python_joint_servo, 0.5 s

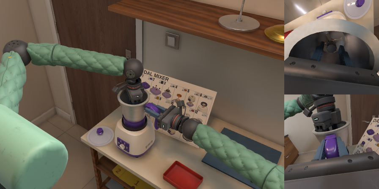R joints 92 39 -102 113 28 21 -123, 697 109 288, -1 100 0, 100 1 0, 29. L joints 108 50 -103 116 100 -86 -149, 695 203 244, 0 0 -100, 55 84 0, 42. Torso joints 693. Base. Camera -12 -413 1039, 62 50 -61, 63 -78 0
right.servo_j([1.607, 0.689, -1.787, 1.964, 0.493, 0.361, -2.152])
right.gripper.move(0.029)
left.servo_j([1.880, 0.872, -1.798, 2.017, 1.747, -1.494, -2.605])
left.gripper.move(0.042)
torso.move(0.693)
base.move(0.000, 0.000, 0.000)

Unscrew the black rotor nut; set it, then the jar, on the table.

right.gripper.move(0.000)
left.servo_j([1.876, 0.873, -1.798, 2.015, 1.747, -1.493, -2.609])
left.gripper.move(0.000)
